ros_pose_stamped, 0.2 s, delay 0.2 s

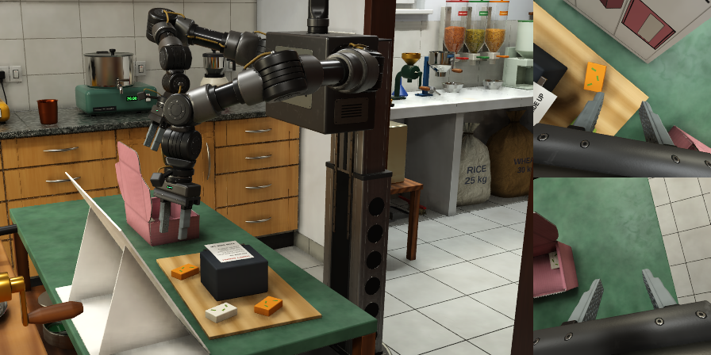R 491 -262 186, 42 0 -91, 0 -100 0, 60. L 627 295 99, 14 3 -99, 37 -93 3, 54. Base. Camera 1121 1677 618, -46 -85 -26, -88 47 0
right_pose: {position: {x: 0.4907, y: -0.2622, z: 0.1861}, orientation: {x: -0.976, y: 0.000, z: -0.216, w: 0.001}}
right_gripper: {position: 0.0600}
left_pose: {position: {x: 0.6270, y: 0.2946, z: 0.0988}, orientation: {x: 0.979, y: 0.189, z: 0.073, w: 0.000}}
left_gripper: {position: 0.0541}
base: {forward: 0.0000, left: 0.0000, turn_left: 0.000}

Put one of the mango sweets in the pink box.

right_pose: {position: {x: 0.4909, y: -0.2621, z: 0.1864}, orientation: {x: -0.976, y: 0.000, z: -0.216, w: 0.001}}
left_pose: {position: {x: 0.6395, y: 0.3520, z: 0.0996}, orientation: {x: 0.981, y: 0.188, z: 0.036, w: -0.005}}
